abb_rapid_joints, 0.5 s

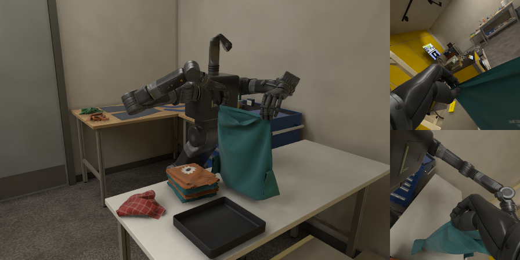R joints 75 79 -42 124 134 -74 -31, 289 -209 1203, 3 26 -97, 13 96 26, 0, tips 16 49 121, 21 56 126, 4 55 126, -12 50 122, -27 51 109. L joints 97 0 -79 54 116 -42 -30, 567 -207 1203, 13 -45 -88, -24 85 -47, 0, tips 17 -42 122, 22 -57 125, 5 -57 125, -13 -53 122, -28 -54 110. Torso joints 342. Base. Camera 1303 -1098 1482, -77 57 -29, 59 81 2
T_ROB_R: MoveAbsJ [74.7,78.9,-41.9,123.9,134.4,-73.6,-30.8], vmax, fine, tool0;
T_ROB_R: g_MoveTo 0.0;
T_ROB_R: Set_thumb [15.9,48.7,121.3];
T_ROB_R: Set_index [20.7,56.0,125.7];
T_ROB_R: Set_middle [4.1,54.9,125.6];
T_ROB_R: Set_ring [-12.1,49.5,121.5];
T_ROB_R: Set_little [-27.2,51.0,109.4];
T_ROB_L: MoveAbsJ [96.9,0.0,-79.0,53.6,115.7,-42.1,-29.7], vmax, fine, tool0;
T_ROB_L: g_MoveTo 0.1;
T_ROB_L: Set_thumb [16.5,-42.0,122.0];
T_ROB_L: Set_index [21.6,-57.2,125.2];
T_ROB_L: Set_middle [4.6,-57.0,124.7];
T_ROB_L: Set_ring [-12.9,-52.6,121.9];
T_ROB_L: Set_little [-27.6,-54.4,109.5];
Set_torso [342.3];
Set_base [0.0,0.0,0.0];

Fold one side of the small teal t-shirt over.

T_ROB_R: MoveAbsJ [79.6,77.4,-41.1,119.7,136.5,-78.9,-28.9], vmax, fine, tool0;
T_ROB_R: g_MoveTo 0.5;
T_ROB_R: Set_thumb [16.8,56.9,117.2];
T_ROB_R: Set_index [20.0,45.5,121.6];
T_ROB_R: Set_middle [4.6,49.3,122.7];
T_ROB_R: Set_ring [-12.0,49.2,121.4];
T_ROB_L: MoveAbsJ [101.4,-3.6,-80.6,47.2,121.6,-44.4,-32.2], vmax, fine, tool0;
T_ROB_L: g_MoveTo 0.0;
T_ROB_L: Set_thumb [17.1,-51.3,118.4];
T_ROB_L: Set_index [20.7,-48.9,122.0];
T_ROB_L: Set_middle [4.7,-53.0,122.9];
T_ROB_L: Set_ring [-12.9,-52.7,121.9];
T_ROB_L: Set_little [-27.5,-54.7,109.5];
